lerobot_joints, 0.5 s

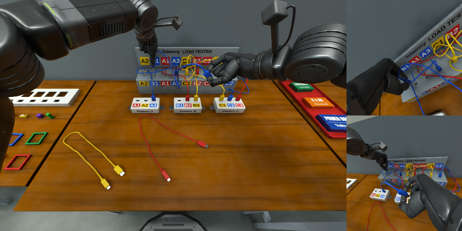R joints 135 58 -107 119 82 -40 92, 532 -101 199, 5 71 -70, 100 -8 0, 0, tips 19 36 106, 21 55 108, 7 45 63, -10 43 56, -22 42 51. L joints 127 10 -114 54 90 -63 47, 738 86 155, 2 7 -100, -100 -3 -2, 0, tips 15 -36 124, 16 -55 125, 6 -45 63, -10 -43 56, -22 -42 51. Torso joints 138. Base. Head 0 36. Camera 200 -1 426, 65 0 -76, 0 -100 0
{"right_j1.pos": 134.8, "right_j2.pos": 57.9, "right_j3.pos": -106.6, "right_j4.pos": 119.5, "right_j5.pos": 82.2, "right_j6.pos": -40.1, "right_j7.pos": 92.0, "right_grip.pos": 0, "right_thumb_x.pos": 19.2, "right_thumb_y.pos": 36.4, "right_thumb_z.pos": 106.1, "right_index_x.pos": 20.8, "right_index_y.pos": 54.8, "right_index_z.pos": 107.6, "right_middle_x.pos": 6.6, "right_middle_y.pos": 44.9, "right_middle_z.pos": 63.0, "right_ring_x.pos": -10.4, "right_ring_y.pos": 43.2, "right_ring_z.pos": 56.0, "right_little_x.pos": -22.2, "right_little_y.pos": 42.3, "right_little_z.pos": 50.9, "left_j1.pos": 127.2, "left_j2.pos": 10.1, "left_j3.pos": -113.8, "left_j4.pos": 54.1, "left_j5.pos": 90.0, "left_j6.pos": -63.2, "left_j7.pos": 47.0, "left_grip.pos": 0, "left_thumb_x.pos": 14.9, "left_thumb_y.pos": -35.8, "left_thumb_z.pos": 124.0, "left_index_x.pos": 16.2, "left_index_y.pos": -54.6, "left_index_z.pos": 125.5, "left_middle_x.pos": 6.5, "left_middle_y.pos": -45.0, "left_middle_z.pos": 62.9, "left_ring_x.pos": -10.0, "left_ring_y.pos": -43.0, "left_ring_z.pos": 55.8, "left_little_x.pos": -22.0, "left_little_y.pos": -42.3, "left_little_z.pos": 50.9, "t1.pos": 138.1, "forward.pos": 0.0, "left.pos": 0.0, "turn_left.pos": 0.0, "pan.pos": 0.0, "tilt.pos": 35.9}

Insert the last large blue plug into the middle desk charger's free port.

{"right_j1.pos": 133.7, "right_j2.pos": 58.0, "right_j3.pos": -106.8, "right_j4.pos": 119.3, "right_j5.pos": 82.4, "right_j6.pos": -39.3, "right_j7.pos": 90.3, "right_grip.pos": 0, "right_thumb_x.pos": 20.8, "right_thumb_y.pos": 45.5, "right_thumb_z.pos": 102.0, "right_index_x.pos": 20.9, "right_index_y.pos": 43.7, "right_index_z.pos": 100.5, "right_middle_x.pos": 6.6, "right_middle_y.pos": 44.9, "right_middle_z.pos": 62.9, "right_ring_x.pos": -10.8, "right_ring_y.pos": 42.8, "right_ring_z.pos": 55.6, "right_little_x.pos": -21.8, "right_little_y.pos": 42.2, "right_little_z.pos": 50.9, "left_j1.pos": 126.0, "left_j2.pos": 10.5, "left_j3.pos": -114.2, "left_j4.pos": 55.4, "left_j5.pos": 88.4, "left_j6.pos": -61.9, "left_j7.pos": 48.8, "left_grip.pos": 0, "left_thumb_x.pos": 16.3, "left_thumb_y.pos": -47.1, "left_thumb_z.pos": 120.3, "left_index_x.pos": 18.1, "left_index_y.pos": -42.1, "left_index_z.pos": 120.8, "left_middle_x.pos": 6.5, "left_middle_y.pos": -45.1, "left_middle_z.pos": 63.2, "left_ring_x.pos": -10.1, "left_ring_y.pos": -43.2, "left_ring_z.pos": 55.7, "left_little_x.pos": -21.7, "left_little_y.pos": -42.3, "left_little_z.pos": 50.8, "t1.pos": 138.1, "forward.pos": 0.0, "left.pos": 0.0, "turn_left.pos": 0.0, "pan.pos": -0.2, "tilt.pos": 35.9}
